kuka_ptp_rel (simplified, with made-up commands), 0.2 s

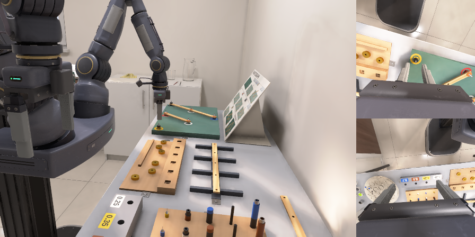R joints 16 -10 -15 113 -21 67 -25, 268 -421 255, 0 0 -100, 0 100 0, 110. L joints -8 21 -21 131 -28 27 25, 324 261 84, 1 0 -100, -20 98 0, 32. Torso joints 531. Base. Camera 538 -801 430, -12 94 -31, 99 13 4

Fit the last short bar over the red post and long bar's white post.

R: PTP_REL {A1 0.01, A2 0.03, A3 -0.02, A4 0.08, A5 -0.01, A6 -0.11, A7 0.01}
L: PTP_REL {A1 0.41, A2 -0.87, A3 1.44, A4 -1.88, A5 0.71, A6 2.86, A7 7.04}
